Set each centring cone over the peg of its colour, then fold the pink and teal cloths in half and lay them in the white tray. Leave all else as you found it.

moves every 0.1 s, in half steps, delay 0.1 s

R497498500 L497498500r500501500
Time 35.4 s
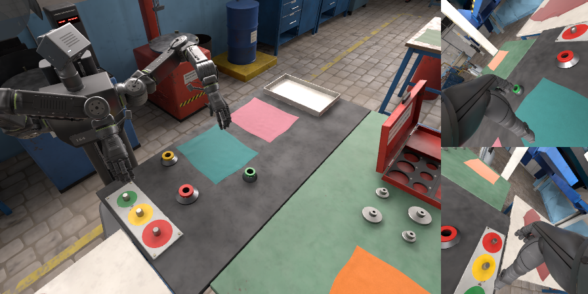C544 R417648386500600500547500412081t513490603i518589604m503590605r489590602l476588586e333586393 L488659457500600500453500588081t513510603i518411604m503411605r489410602l476412586e449620546

L496502486t500496501i500505501m500505500r500505500l500503502
L497506462500502500500
L495512428i500505501m500505500r500505500l500503502
L496518397500504500500t500496501i500501500m500501500r500504500l500503502
R497500500 L495522374499506499500t500490502i500504501m500501500
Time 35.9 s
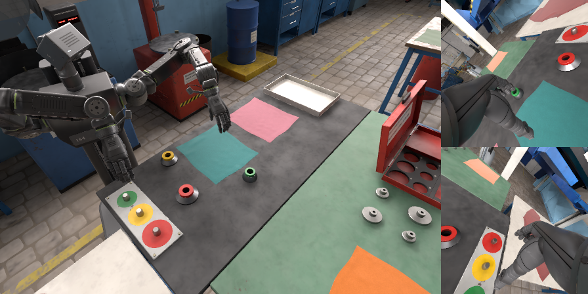C544 R417648386500600500547500412081t513490603i518589604m503590605r489590602l476588586e333586393 L488660450500600500454500589078t513506604i518416605m503416605r489416602l476415588e453621543

L496526364499506499500t500497500i500502500m500502500r500501500
L491528360499506499500t500494501i500503501
L483530361499506499500t500489501i500506501m500504500
L468534366499508499500t500502500i500499500m500501500e553610354
L451536372499508499500t500505499i500498499e534570369
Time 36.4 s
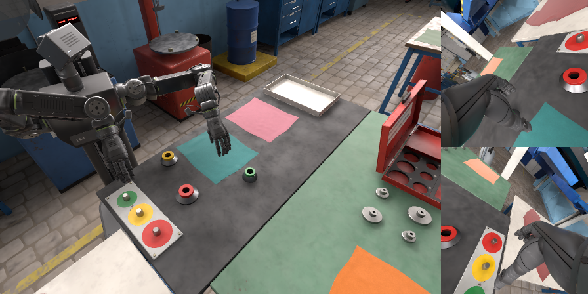C544 R417648386500600500547500412081t513490603i518589604m503590605r489590602l476588586e333586394 L486667420499600500459499591062t513495606i518422607m503419605r490417602l476417589e474646512

L428540386499510499500e520536394
L406544404500512497500e514512413
L389546429499512499500e508502437
L379546455499512499500e505502453
L387540476499510499500e502498464
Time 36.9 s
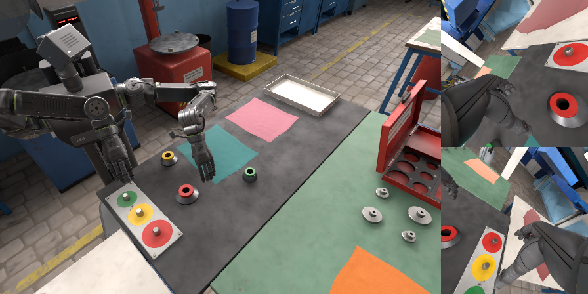C544 R417648386500600500547500412081t513490603i518589604m503590605r489590602l476588586e333586394 L471675402500600501465499594072t513503605i518418605m503418605r490417602l476417589e477650496

L405532489499508499500e502502474
L433520496
L463510499
hold
hold
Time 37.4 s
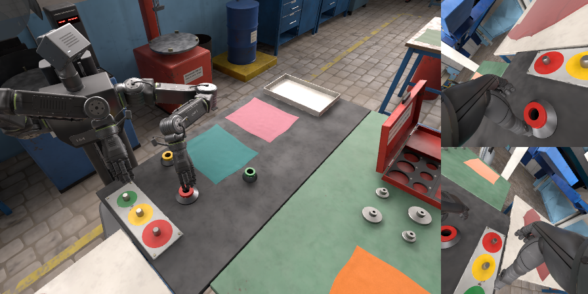C544 R417648386500600500547500412081t513490603i518589604m503590605r489590602l476588586e333586394 L456681399501600500469500595072t513503605i518418605m503418605r490417602l476417589e477650491

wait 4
L496498502
hold
hold
L496498502
hold
hold
L497500500
L499514501
L499532501
L500554503501500501500
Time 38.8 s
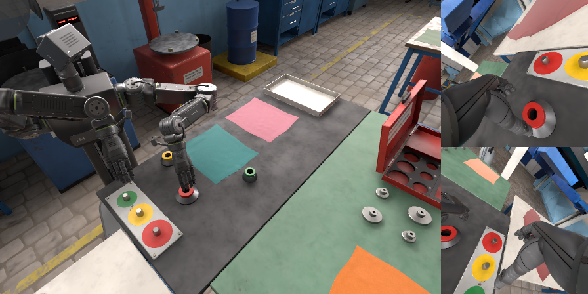C544 R417648386500600500547500412081t513490603i518589604m503590605r489590602l476588586e333586394 L455682399500600500469500595072t513503605i518418605m503418605r490417602l476417589e477651491

L500568503
L500566503
L500558503t500499500i500503500m500503500r500503500l500501500
L499546501t500496500i500505500m500505500r500505500l501502501
L497536503m500505500r500505500
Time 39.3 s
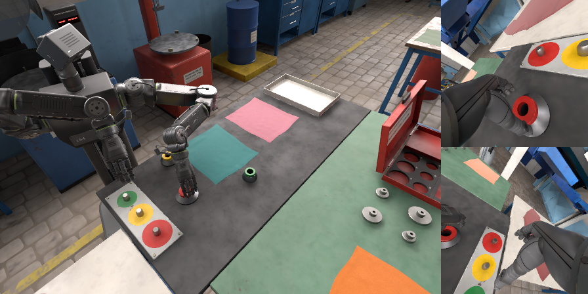C544 R417648386500600500547500412081t513490603i518589604m503590605r489590602l476588586e333586394 L456693400499600501469499595071t513503605i518419605m503419605r490418602l476418589e476654492

L496522502i500504500m500505500r500505500l500504502
Lt500497500i500505500m500505500r500505500l500503501
L497502500t500497500i500505500m500505500r500505500l500504502
Li500505500m500505500r500505500l500505501
Lt500497500i500505500m500505500r500505500l500505501
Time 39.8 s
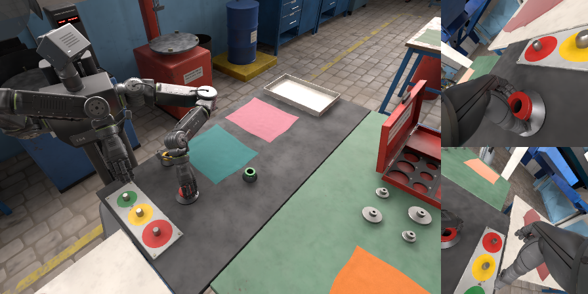C544 R417648386500600500547500412081t513490603i518589604m503590605r489590602l476588586e333586394 L456699400500600500469499595058t513498605i518427605m503427605r490426602l477423591e476656493

Lt500497500i500499500m499500500r500505500l500505500
Lt500497500i500499500m500499500r500505500l500505500
Lt500497500r500505500l500504500
Lt500497500r500505500l500505500
Lt500497500r500505500l500505500
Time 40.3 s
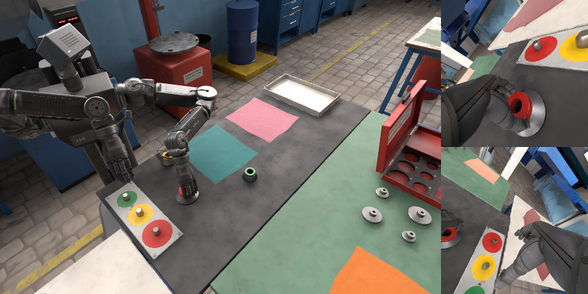C544 R417648386500600500547500412081t513490603i518589604m503590605r489590602l476588586e333586394 L456699400500600500469499595054t513494605i518427605m503427605r490433602l477431592e476656493

Lt500496500i500503500m500502500r500498500l500498500
Lt501483498i500510499m500505499
R484498499500498500500 Lt502471495i499516499m500509499
R462498498500492500500 L497496500t502467492i499517498m500509498r500501500l500499500
R430498494500484500500 L497492500t502466491i499519497m500512498r500505499l500501500
R399500490500478500500 L499488499i499520497m500513498l500504500
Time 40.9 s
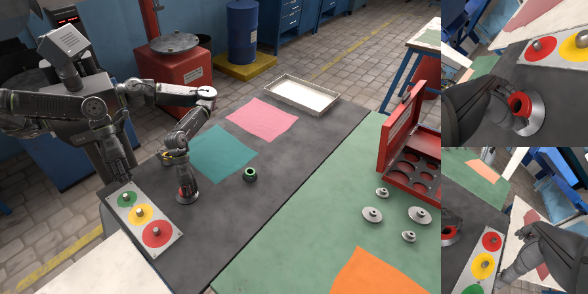C544 R414648386500600500549500413081t513490603i518589604m503590605r489590602l476588586e331586393 L455699400499600500469499595050t513490605i518429605m503428605r489433602l477431592e476656493

R378500486500474500500 L499476499
R365498486500470500500e350512467 L497456500
R361498487500468500500e341524473 L494430497
R359498489500468500500e339536481 L490406491
R375498489500472500500 L478402467e504470447
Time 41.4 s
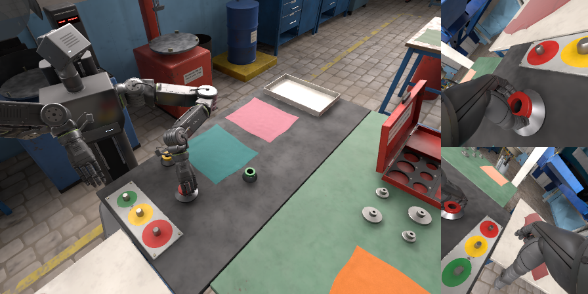C544 R390648383501600500565499424081t513490603i518589604m503590605r489590602l476588586e304586387 L456692400499600501469499595049t514490605i518429605m503428605r489435602l477434592e476654492

R398500491501478501500 L461422435e503464416
R430500494501486501500 L447452409e496458388
R460502496 L439474394500502500500e487454377
L438486390e478442375
R493498502 L436488391e470450378
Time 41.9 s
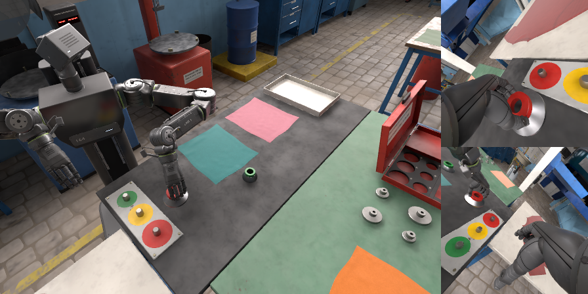C544 R373648381501600500574499433081t513490603i518589604m503590605r489590602l476588586e281594385 L446681382499600501469498595049t514490605i518429605m503428605r489435602l477434592e475645471

L438490396t500467491r501503500e459464385
L440488400e453482391
L447490409e454492407
R497498503500498500500 L457490426e458494424
L469490451
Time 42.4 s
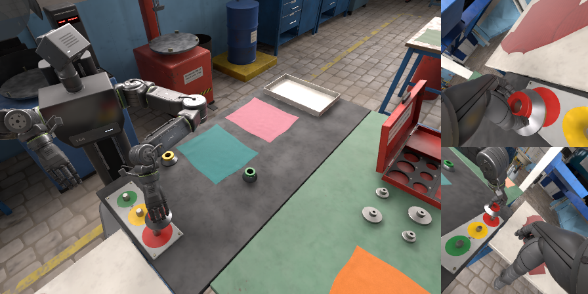C544 R373648381500600500574500433081t513490603i518589604m503590605r489590602l476588586e281595386 L435681362499600502470498595049t513490605i518429605m503428605r489434602l477434592e466640450

R499498504 L482490475
hold
hold
hold
L499492501499500499500
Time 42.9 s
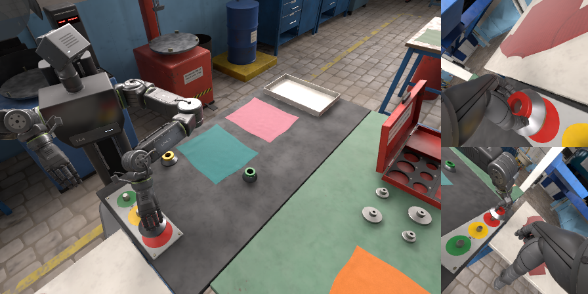C544 R373648381500600500575500433081t513490603i518589604m503590605r489590602l476588586e280595386 L433681359499600501470499595049t513490605i518429605m503428605r489434602l477434592e464640447

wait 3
L499492504
R496498504
R496496504 Lt499467491m502513497
hold
hold
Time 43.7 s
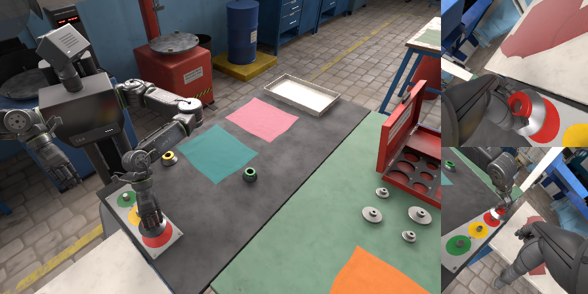C544 R373648381500600500575500433081t513490603i518589604m503590605r489590602l476588586e280595386 L433681358500600500470499595049t513490605i518429605m503428605r489434602l477434592e464640447

hold
L500512506501500501500
L502530507504500501500
L503544508
L502544507t502467491
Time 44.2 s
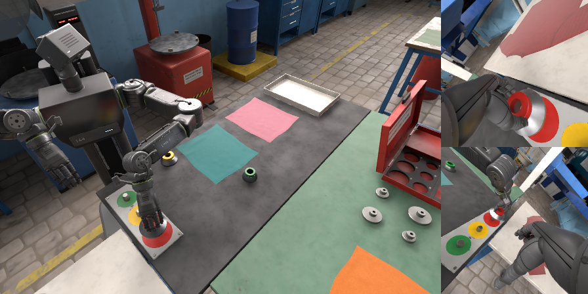C544 R373648381500600500575500433081t513490603i518589604m503590605r489590602l476588586e280595386 L433683359499600501470498595049t511491605i518429605m504428605r489434602l477434592e464641447

L499538504
L497536503
L497534503
L497532503
L500520503
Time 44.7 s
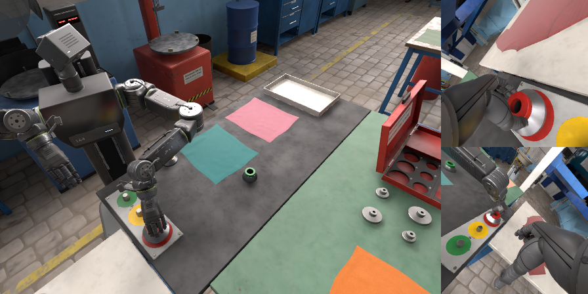C544 R373648381500600500575500433081t513490603i518589604m503590605r489590602l476588586e280595386 L433693359499600503470497595049t512491605i518429605m504428605r489434602l477434592e464646447

Lt503466491
hold
L500496503
hold
hold
